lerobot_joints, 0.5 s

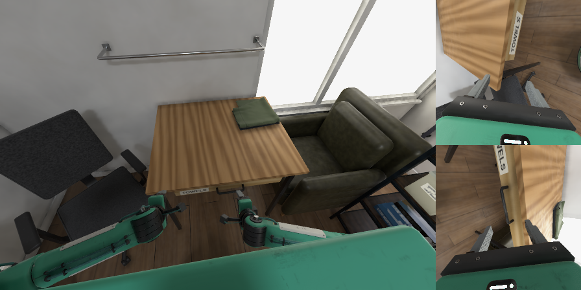R joints 8 40 -67 120 -25 -72 -10, 415 -151 819, 75 -1 -67, 67 0 75, 74. L joints 22 45 -70 128 -2 -81 -13, 433 163 872, 62 -1 -78, -78 0 -62, 81. Torso joints 758. Base. Head -9 49. Camera 130 -11 1547, 65 -10 -75, -15 -99 0
{"right_j1.pos": 8.3, "right_j2.pos": 39.8, "right_j3.pos": -67.4, "right_j4.pos": 120.4, "right_j5.pos": -25.3, "right_j6.pos": -72.5, "right_j7.pos": -10.5, "right_grip.pos": 67, "left_j1.pos": 22.1, "left_j2.pos": 44.5, "left_j3.pos": -70.4, "left_j4.pos": 127.9, "left_j5.pos": -2.3, "left_j6.pos": -80.6, "left_j7.pos": -13.5, "left_grip.pos": 73, "t1.pos": 758.3, "forward.pos": 0.0, "left.pos": 0.0, "turn_left.pos": 0.0, "pan.pos": -8.5, "tilt.pos": 48.7}

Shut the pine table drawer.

{"right_j1.pos": 7.0, "right_j2.pos": 41.7, "right_j3.pos": -67.4, "right_j4.pos": 125.2, "right_j5.pos": -25.7, "right_j6.pos": -75.2, "right_j7.pos": -11.1, "right_grip.pos": 73, "left_j1.pos": 22.1, "left_j2.pos": 44.5, "left_j3.pos": -70.4, "left_j4.pos": 127.9, "left_j5.pos": -2.2, "left_j6.pos": -80.6, "left_j7.pos": -13.5, "left_grip.pos": 73, "t1.pos": 758.0, "forward.pos": -0.1, "left.pos": 0.0, "turn_left.pos": 0.0, "pan.pos": -8.4, "tilt.pos": 48.7}
